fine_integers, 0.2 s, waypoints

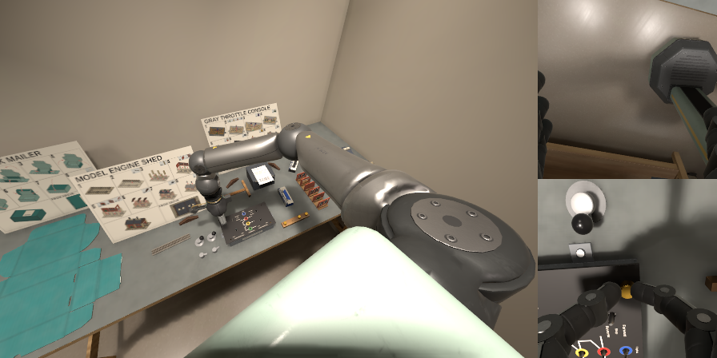R 539 -94 59, 0 -1 -100, 99 -15 1, 7, tips 0 -14 143, 23 89 140, 0 10 144, -23 91 139. L 317 484 383, 0 0 -100, 0 -100 0, 126, tips 0 76 145, 23 -74 147, 0 -74 147, -23 -74 147. Base. Head -34 49. Camera 119 -42 741, 54 -37 -75, -57 -82 0
53944,-9407,5871,23764,20385,-67,682,0,-1430,14339,2303,8865,14028,0,1022,14409,-2303,9115,13857,31750,48448,38330,31391,-7,-32,12610,0,7573,14487,2303,-7409,14653,0,-7409,14653,-2303,-7409,14653,0,0,0,-6018,8506

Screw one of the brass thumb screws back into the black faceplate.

53802,-9501,5664,23700,20467,-121,2011,0,-2038,14388,2303,9417,13627,0,1934,14558,-2303,9667,13406,31747,48439,38333,31401,-7,-32,12610,0,7573,14487,2303,-7409,14653,0,-7409,14653,-2303,-7410,14653,7,-3,-1,-6016,8507
